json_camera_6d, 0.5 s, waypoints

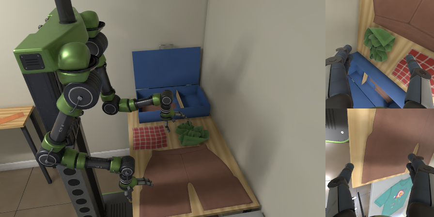R -123 450 1240, 46 58 67, 79 -61 -1, 124, tips 0 -71 146, 12 70 147, -12 70 147. L 90 98 1498, 53 52 67, -75 66 7, 124, tips 0 71 146, 12 -70 147, -12 -70 147. Base. Camera 1963, -1 -81 -59
{"right": {"position": [-0.123, 0.450, 1.240], "rotation": [-0.405, -0.535, 0.742, 0.791, -0.611, -0.009], "gripper": 0.124, "thumb": [0.000, -0.071, 0.146], "index": [0.012, 0.070, 0.147], "middle": [-0.012, 0.070, 0.147]}, "left": {"position": [0.090, 0.098, 1.498], "rotation": [0.405, 0.536, -0.741, -0.745, 0.663, 0.072], "gripper": 0.124, "thumb": [0.000, 0.071, 0.146], "index": [0.012, -0.070, 0.147], "middle": [-0.012, -0.070, 0.147]}, "base": [0.000, 0.000, 0.000]}

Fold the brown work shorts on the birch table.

{"right": {"position": [-0.114, 0.458, 1.239], "rotation": [-0.356, -0.545, 0.759, 0.853, -0.521, 0.026], "gripper": 0.113, "thumb": [0.000, -0.065, 0.145], "index": [0.012, 0.063, 0.147], "middle": [-0.012, 0.063, 0.147]}, "left": {"position": [0.063, 0.135, 1.509], "rotation": [0.353, 0.546, -0.759, -0.788, 0.612, 0.074], "gripper": 0.113, "thumb": [0.000, 0.065, 0.146], "index": [0.012, -0.064, 0.147], "middle": [-0.012, -0.064, 0.147]}, "base": [0.000, 0.000, 0.000]}
